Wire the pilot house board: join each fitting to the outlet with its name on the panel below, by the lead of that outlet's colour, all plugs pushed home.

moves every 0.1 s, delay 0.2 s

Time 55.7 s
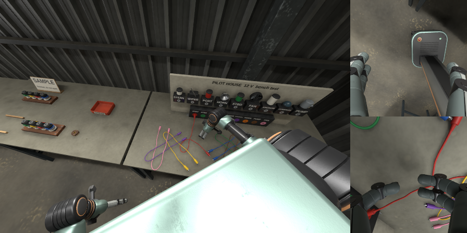C554 R548682345487599507452500412027t500478629i512522631m488521631e598614274 L423667242501600500593499537126t500575645i512426647m488426647e450622169 E474553

R518500451499462501500
R516500456499469500500
R512500467500479500500
R506500481500489500500
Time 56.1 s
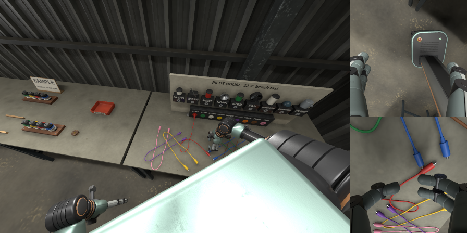C554 R555683325485599499511500401027t500478629i512521631m488521631e614598270 L423667242501600500593499537126t500575645i512426647m488426647e450622169 E474553

hold
hold
R500499500
hold
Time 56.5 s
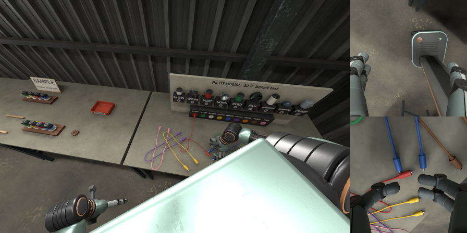C554 R559683316486599496531500405027t500478629i512521631m488521631e619590270 L423667242501600500593499537126t500575645i512426647m488426647e450622169 E474553

B500500501
B497496510
B491489526
B487482540
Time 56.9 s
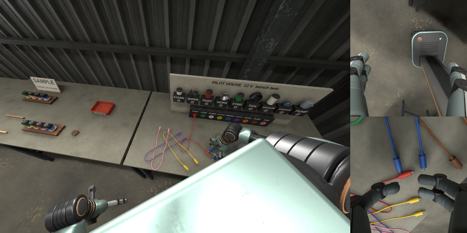C554 R559683316486599496531500405027t500478629i512521631m488521631e620590270 L423667242501600500593499537126t500575645i512426647m488426647e450622169 E474553

B486481542
B489485532
B494493515
hold
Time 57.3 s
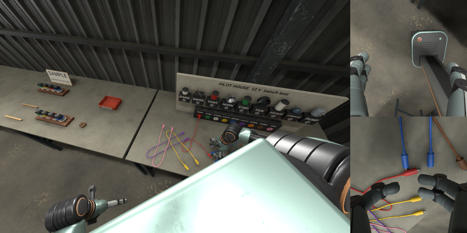C554 R559683316486599496531500405027t500478629i512521631m488521631e620590270 L423667242502600500593498537126t500575645i512426647m488426647e451622169 E474553

hold
hold
hold
hold
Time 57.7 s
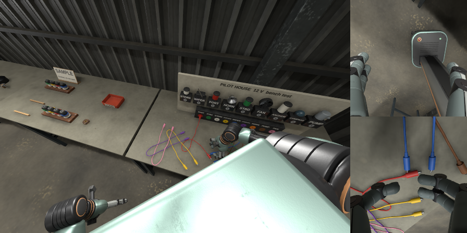C554 R559683315486599496531500405027t500478629i512521631m488521631e619590270 L422667242501600500593499537126t500575645i512426647m488426647e449622169 E474553

hold
hold
hold
hold
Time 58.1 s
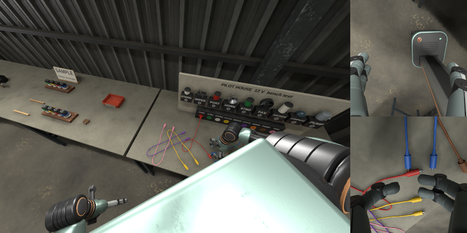C554 R559683316486599496531500405027t500478629i512521631m488521631e619590270 L423667242501600500593499537126t500575645i512426647m488426647e450622169 E474553

R502508501
R507518502
R508526503
R508529502500500499500
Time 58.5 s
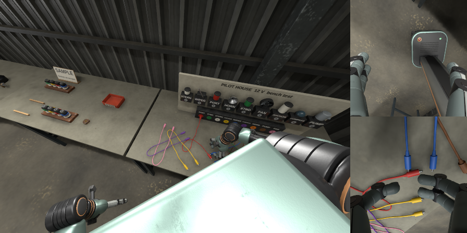C554 R560684316486599496531500405027t500478629i512521631m488521631e619591269 L423667242501600500593499537126t500575645i512426647m488426647e451622169 E474553

R504527501
R500520500
R499513500
R500507499t500504500i500496500m500495500
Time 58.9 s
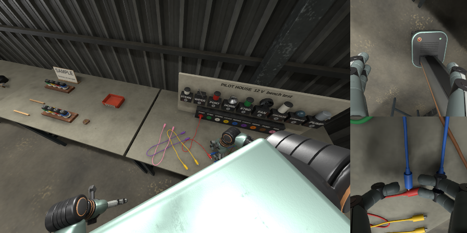C554 R562696317486599495531500405027t500478629i512521631m488521631e611602262 L423667242501600500593499537126t500575645i512426647m488426647e450622169 E474553

R500503499t500505500i500495500
Ri500495500m500495500
Rt500503500i500495500m500495500
Rt500502500i500495500m500495500
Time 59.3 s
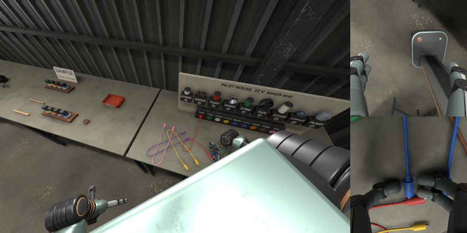C554 R563700317487599495531500405021t500481629i512519630m488518631e609606260 L423667242501600500593499537126t500575645i512426647m488426647e450622169 E474553

Rt500503500i500495500m500495500
Rt500503500i500495501m500495500
Rt500503498i500497499m500496498
Rt500513491i500490494m500489493
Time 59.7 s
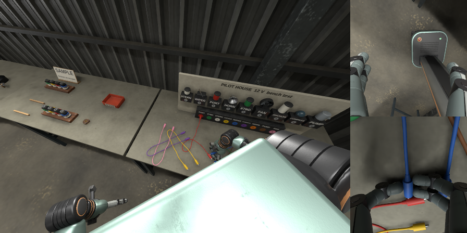C554 R563700317487599495531500405013t500484630i512513630m488513631e608606260 L423667242501600500593499537126t500575645i512426647m488426647e450622169 E474553

Rt500521483i500483488m500483487
R500499500t500522482i500482487m500481487
R500495500t500523484i500480488m500480488
R499490500
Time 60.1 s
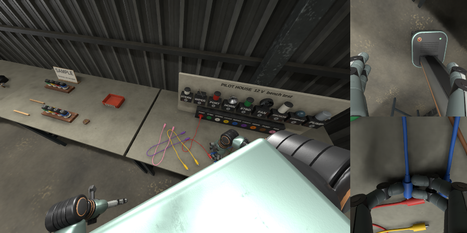C554 R563700317487599496531500405008t500486628i512512629m488511630e608606260 L423667242501600500593499537126t500575645i512426647m488426647e450622169 E474553

R499485499t500522483m500480487
R500481499i500480487m500479486
R500479500500503500500
R500479500500509500500
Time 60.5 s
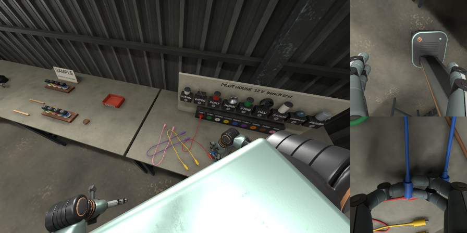C554 R563696317487599496531500405008t500487628i512512630m488511630e611603262 L423667242501600500593499537126t500575645i512426647m488426647e450622169 E474553

R500481499500519500500
R499485498500527500500
R499487498500530500500
R499489499500528500500
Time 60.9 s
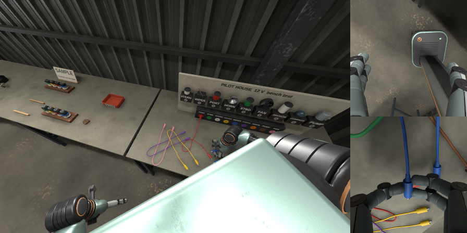C554 R563688317486599498517500401008t500487628i512512630m488511630e618593267 L423667242501600500593499537126t500575645i512426647m488426647e450622169 E474553

R499490499500521501500
R499492500500515501500
R500495500500508500500
hold
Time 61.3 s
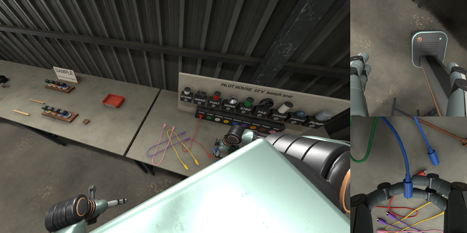C554 R562683317486599503479500402008t500487628i512512630m488511630e622583272 L423667242501600500593499537126t500575645i512426647m488426647e450622169 E474553

hold
hold
B497496496
B490487485
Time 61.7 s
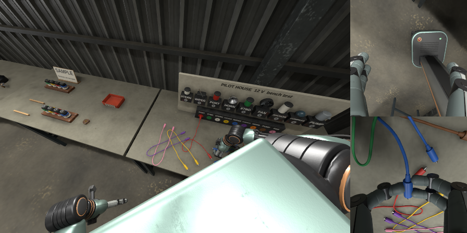C554 R562682317486599504472500404008t500487628i512512630m488511630e623581274 L423667242501600500593499537126t500575645i512426647m488426647e450622169 E474553

B481475471
B474466461
B473465461
B479472469
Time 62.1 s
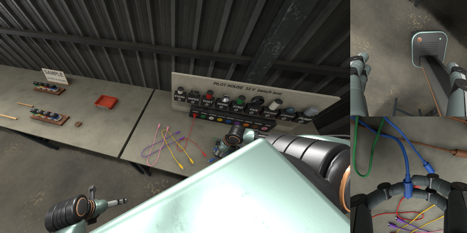C554 R564682317487599504472500404008t500487628i512512630m488511630e623581275 L424668242502600500593498537126t500575645i512426647m488426647e452622168 E474553

B489486484
hold
hold
hold
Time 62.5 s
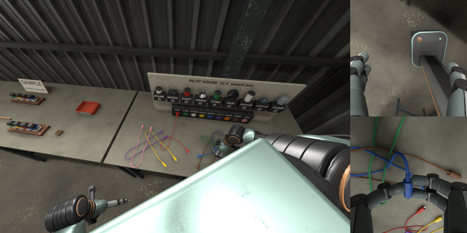C554 R560683317485599504472500404008t500487628i512512630m488511630e617581275 L420666242500600501593500537126t500575645i512426647m488426647e444622170 E474553

R501501500
hold
hold
hold
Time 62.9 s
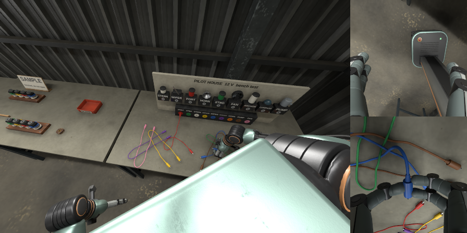C554 R564682317487599504472500404008t500487628i512512630m488511630e625581274 L424668242502600500593498537126t500575645i512426647m488426647e453622169 E474553

hold
hold
R497499500t500522484i500479486
hold
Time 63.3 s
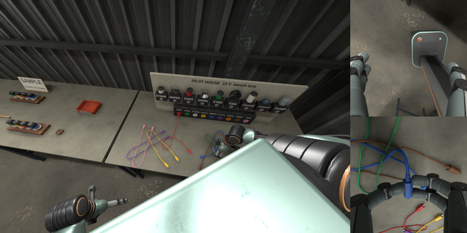C554 R562683317486599504472500404008t500487628i512512630m488511630e622581274 L423667242501600500593499537126t500575645i512426647m488426647e450622169 E474553

hold
R503499512500504500500
R503499527500510500500
R503499540500520500500
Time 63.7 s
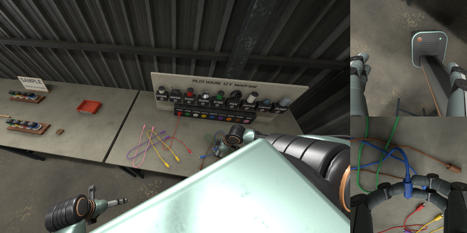C554 R563683317486599504472500404008t500487629i512511630m488511630e623581274 L423667242501600500593499537126t500575645i512426647m488426647e450622169 E474553

R503500547500530500500 L499500500
R503500547500535500500
R503499544501537500500
R504499542501538499500
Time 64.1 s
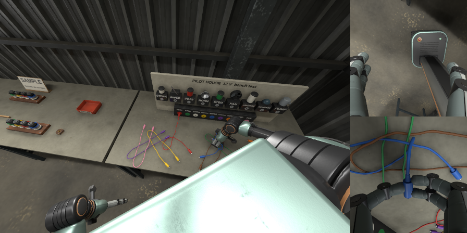C554 R564683335488599508441499419008t500487629i512511630m488511630e619590275 L423667242501600500593499537126t500575645i512426647m488426647e451622169 E474553

R504499541500538499500
R503500543501539500500
R503501545501538500500
R504509542501533499500
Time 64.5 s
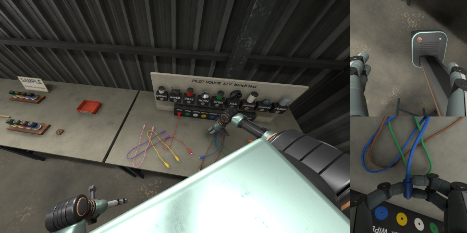C554 R566683354494599513407499463007t500487629i512511630m488510630e608603279 L423667242501600500593499537126t500575645i512426647m488426647e451622169 E474553

R504517537501527499500
R503521527500517500500
R502518517
R501510508
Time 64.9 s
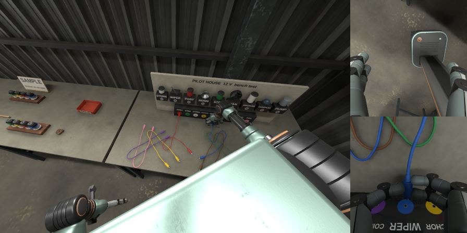C554 R568688371501599514400500508007t500487629i512511630m488510630e593613287 L423667242501600500593499537126t500575645i512426647m488426647e451622169 E474553

R501502501t500521485i500481487m500481488
Rt500518488i500483489m500484490
R500499498501500499500t500516490i500485491m500486492
R500499499
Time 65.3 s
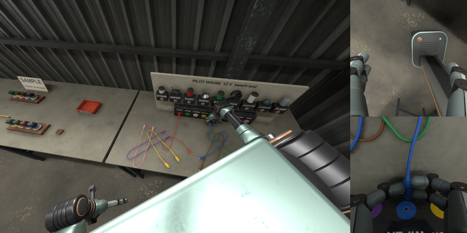C554 R568692374501599514400500510007t500486629i512511630m488510630e586616291 L423667242501600500593499537126t500575645i512426647m488426647e451622169 E474553

Rm500486491
hold
hold
hold
R501498498
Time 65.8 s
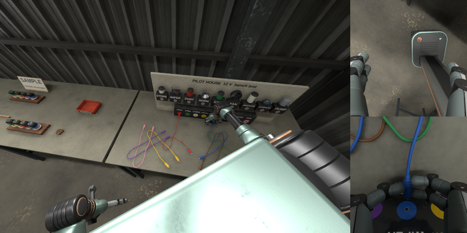C554 R568692375502599515400500510008t500486629i512511630m488510630e586616291 L423667242501600500593499537126t500575645i512426647m488426647e451622169 E474553

hold
hold
hold
R501498507498499501500
R502497513497498501500
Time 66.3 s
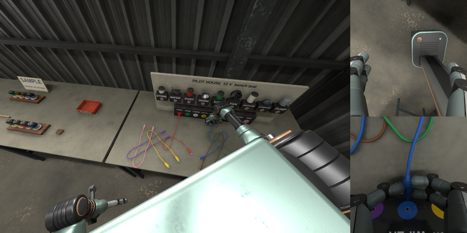C554 R568692374502599515400500510008t500486629i512511630m488510630e587616291 L423667242501600500593499537126t500575645i512426647m488426647e451622169 E474553

R502497513
R502498510
R502498508
R501498507
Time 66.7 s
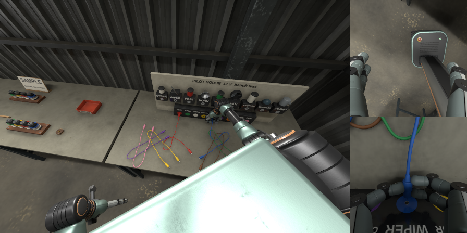C554 R569692379501599512400500508008t500486629i512511630m488510630e584615296 L423667242501600500593499537126t500575645i512426647m488426647e451622169 E474553

R501498506
R501497508502499500500
R501497509503499499500t500518488i500484490m500485491
R501497511503500499500t500520486i500482488m500483489
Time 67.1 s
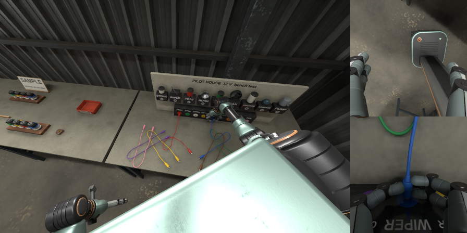C554 R570692382501599512400500508008t500486629i512511630m488510630e581614299 L423667242501600500593499537126t500575645i512426647m488426647e451622169 E474553

R501496512t500522483i500481486m500481487
R501496511t500523482i500480486m500480486
hold
Rt500523481i500481488
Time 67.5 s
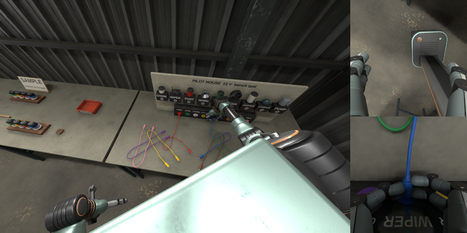C554 R570692385501599513400500508008t500486629i512511629m488510631e580614301 L423667243501600500593499537126t500575645i512426647m488426647e451622170 E474553

R500496506
R500497502
R499498500
R499498498
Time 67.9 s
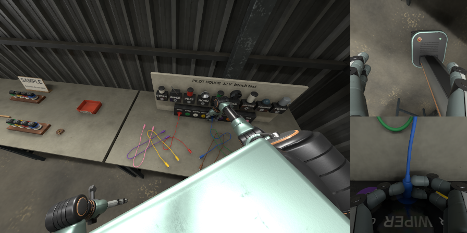C554 R570692385501599514400500508008t500486629i512511629m488510631e580614301 L423667243501600500593499537126t500575645i512426647m488426647e451622170 E474553

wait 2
Rt500520484i500483490m500482488
Rt500519486i500484491m500484489
Rt500516489i500487493m500487492
Rt500506497i500495498m500495498
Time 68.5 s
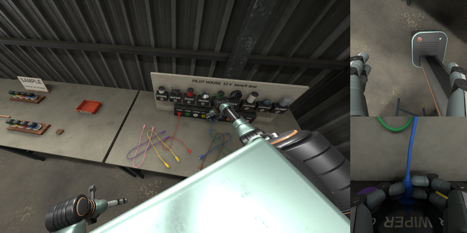C554 R570692384501599514400500508008t500486629i512511630m488510631e581614299 L423667242501600500593499537126t500575645i512426647m488426647e451622169 E474553

Rt500499500i500501500m500501500
Rt500498500i500502500m500502500
Rt500497499i500503499m500504500
Rt500497499i500503499m500504499
Rt500493500i500508500m500509500
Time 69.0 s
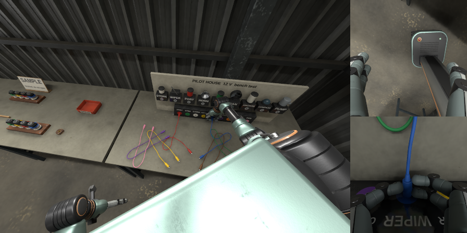C554 R570691384501599515400500508012t500483630i512513630m488512631e581614299 L423667242501600500593499537126t500575645i512426647m488426647e451622169 E474553

Rt500495500i500506501
Rt500497500
Ri500502501
hold
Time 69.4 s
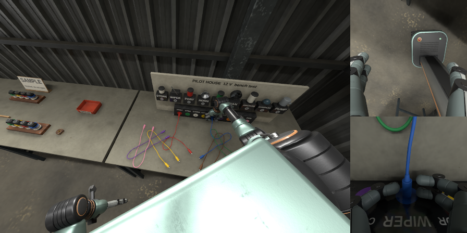C554 R570691384501599515400500508025t500477629i512520630m488520631e581614299 L423667242501600500593499537126t500575645i512426647m488426647e451622169 E474553

Rt500501500
R500497498
R499489494
R499481489501499500500
R498479483501493501500
R498482479500486501500
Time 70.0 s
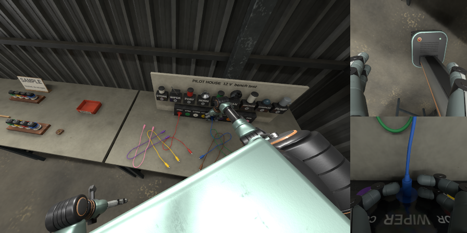C554 R570690383501599515400500508026t500478629i512521631m488521631e583614298 L423667242501600500593499537126t500575645i512426647m488426647e451622169 E474553

R497487481499484500500
R497490485500485500500
R498494492500491500500
hold
